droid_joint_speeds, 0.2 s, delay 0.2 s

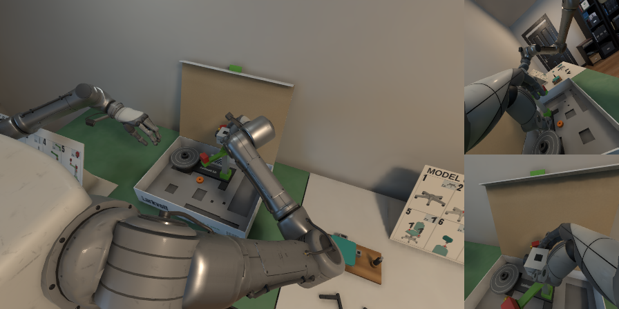R joints 31 42 -37 118 40 -59 75, 637 -95 1091, -1 65 -76, 100 0 -1, 46, tips 13 19 134, 26 81 135, 7 82 135, -11 47 60. L joints 22 54 -23 116 111 -59 -53, 513 159 1063, 2 -50 -87, -3 87 -50, 50, tips 13 -18 134, 25 -84 135, 7 -84 135, -11 -43 72. Torso joints 874. Base. Camera 19 -368 1678, 65 26 -72, 39 -92 2

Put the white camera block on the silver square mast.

[-0.04, -0.01, -0.01, -0.02, -0.03, 0.04, -0.02, 0.70, 0.000, 0.000, 0.000, 0.000, 0.000, 0.000, 0.000, 0.000, 0.000, 0.000, 0.000, 0.000, 0.00, 0.00, 0.00, 0.00, 0.00, 0.00, 0.00, 0.52, 0.000, 0.000, 0.000, 0.000, 0.000, 0.000, 0.000, 0.000, 0.000, 0.000, 0.000, 0.000, 0.000, 0.000, 0.000, 0.00]
